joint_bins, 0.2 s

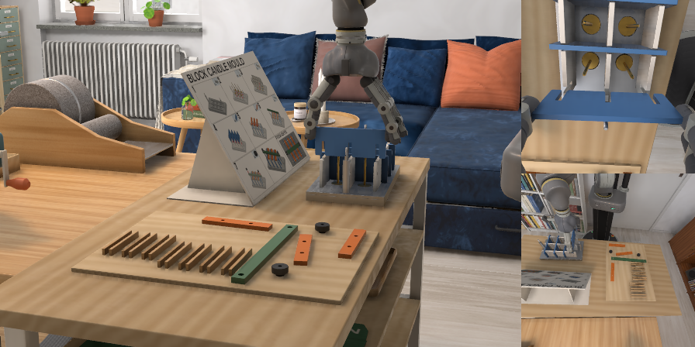R joints -26 24 -48 116 6 60 120, 506 -123 924, -2 0 -100, -99 -16 2, 140, tips 0 -82 177, 30 101 174, 0 80 179, -30 95 177. Torso joints 696. Camera -26 1428 1264, 41 -87 -26, -90 -43 -1

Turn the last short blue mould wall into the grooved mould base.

127 128 128 129 129 126 129 209 128 128 128 128 128 128 128 128 128 128 128 128 128
